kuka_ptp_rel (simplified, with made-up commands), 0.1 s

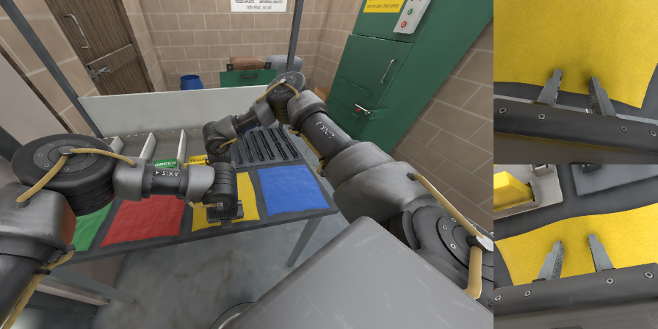R joints 100 20 -123 96 -62 -14 6, 603 -214 10, 32 -12 -94, -36 -93 0, 39. L joints 97 -22 -112 94 -67 -16 6, 423 -143 10, 33 -13 -94, -36 -93 0, 41. Torso joints 719. Base. Head -32 43. Camera 120 -44 565, 62 -38 -68, -52 -85 0

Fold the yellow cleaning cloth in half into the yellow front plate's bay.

R: PTP_REL {A1 -0.01, A2 0.09, A3 0.06, A4 -0.10, A5 0.05, A6 0.24, A7 -0.17}
R: GRIP(42.0)
L: GRIP(41.3)
